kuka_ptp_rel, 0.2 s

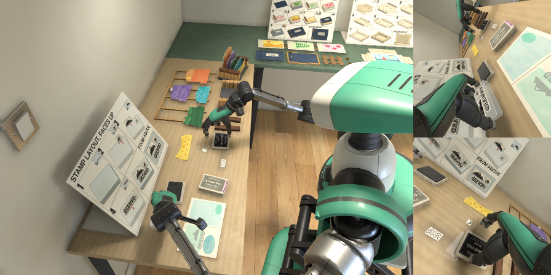R joints 47 42 -24 113 49 -85 21, 557 -184 59, -7 8 -99, 95 30 -5, 75, tips 15 3 125, 24 92 126, 6 93 125, -10 40 66, -21 39 60. L joints 90 67 -82 102 98 -44 -52, 590 227 45, 35 7 -94, -29 96 -4, 60, tips 15 3 125, 15 -100 125, 7 -44 63, -10 -42 56, -22 -41 51. Torso joints 145. Base. Camera 262 630 878, 28 -66 -70, -92 -39 0

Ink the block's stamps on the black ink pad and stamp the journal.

R: PTP_REL {A1 2.83, A2 -3.41, A3 1.12, A4 -5.29, A5 5.34, A6 -1.85, A7 0.61}
R: GRIP(78.6)
R: SET_thumb({thumb_x 0.1, thumb_y -2.8, thumb_z -1.1})
R: SET_index({index_x -0.1, index_y 1.7, index_z -0.4})
R: SET_ring({ring_x 0.1, ring_y -0.7, ring_z 1.0})
L: PTP_REL {A1 2.06, A2 1.81, A3 -2.40, A4 3.12, A5 1.64, A6 6.34, A7 4.33}
L: GRIP(44.9)
SET_torso({t1 -1.0})
